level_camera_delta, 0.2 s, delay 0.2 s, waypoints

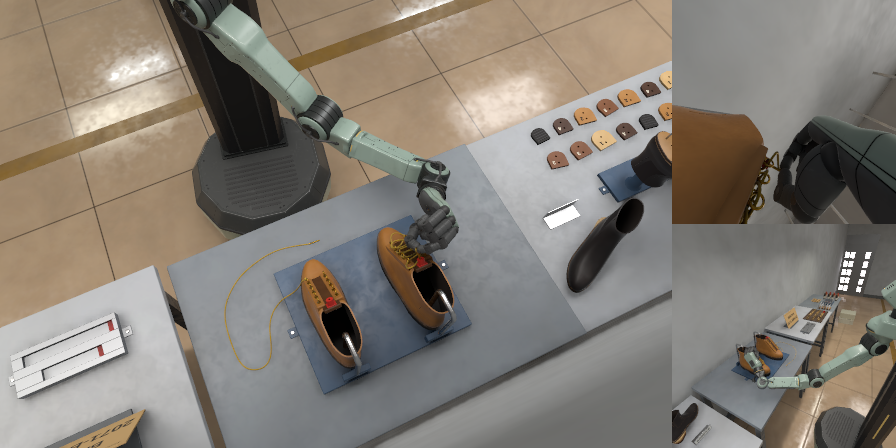R 155 1017 369, -67 -12 -73, 58 -71 -41, 0, tips 22 48 129, 25 64 131, 8 53 82, -14 50 73. Camera 1236, -2 92 39, 100 2 0

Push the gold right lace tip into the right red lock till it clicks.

R502503498501500501501t500503499i501496498m500500501r500500500
